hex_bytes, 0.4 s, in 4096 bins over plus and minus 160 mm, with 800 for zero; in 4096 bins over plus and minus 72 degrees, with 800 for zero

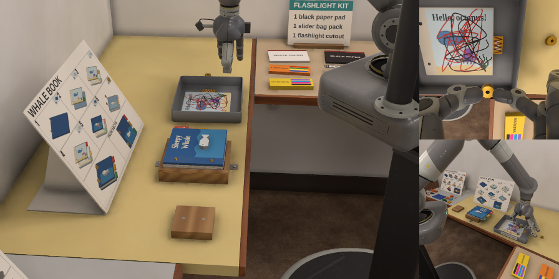R 53 705 1595, -1 100 0, 11 0 99, 14, tips 0 -21 158, 30 104 173, 0 15 160, -30 102 174. Base. Camera 804, -1 52 85, 100 1 0

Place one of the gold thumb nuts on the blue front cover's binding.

7ED28781A7F47FD974FF2800800800800800800800800800800800800800800800
